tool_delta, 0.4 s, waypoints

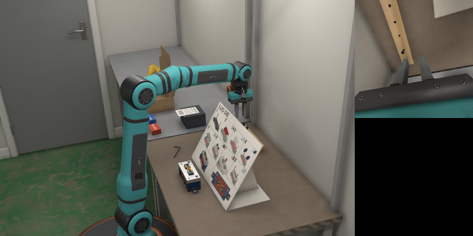R 246 967 1883, -1 100 0, -96 -1 -27, 25. Base. Camera 1108, -3 46 89, 100 6 0

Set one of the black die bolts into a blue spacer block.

R500462549501500500500 B500500500
